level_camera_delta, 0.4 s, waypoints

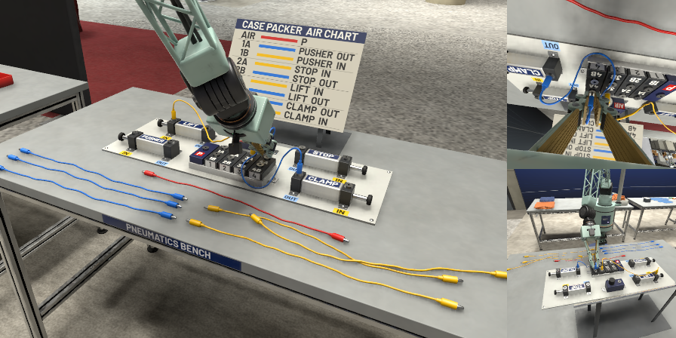R 44 478 956, 30 69 66, -91 0 41, 12. Camera 567, 1 49 87, 100 -3 0

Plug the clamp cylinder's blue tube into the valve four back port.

R501510500500500500488
